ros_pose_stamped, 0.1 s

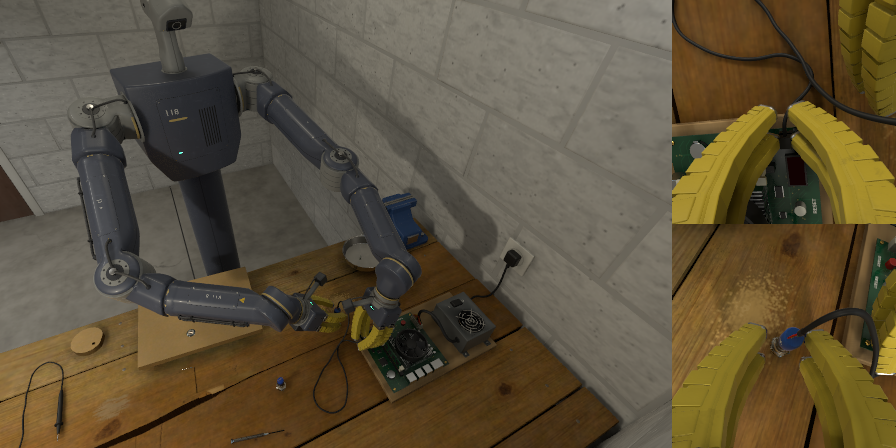R 692 79 26, 4 72 -69, 99 4 10, 34. L 804 84 33, 0 -35 -94, -97 21 -8, 9. Camera 1117 -295 871, -57 48 -67, 62 79 4
right_pose: {position: {x: 0.6921, y: 0.0788, z: 0.0264}, orientation: {x: -0.625, y: -0.675, z: -0.303, w: 0.250}}
right_gripper: {position: 0.0338}
left_pose: {position: {x: 0.8040, y: 0.0842, z: 0.0332}, orientation: {x: 0.613, y: -0.770, z: 0.138, w: 0.108}}
left_gripper: {position: 0.0092}

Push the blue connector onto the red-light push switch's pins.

right_pose: {position: {x: 0.6925, y: 0.0790, z: 0.0261}, orientation: {x: -0.625, y: -0.675, z: -0.303, w: 0.250}}
right_gripper: {position: 0.0322}
left_pose: {position: {x: 0.8032, y: 0.0849, z: 0.0282}, orientation: {x: 0.613, y: -0.770, z: 0.138, w: 0.109}}
left_gripper: {position: 0.0000}
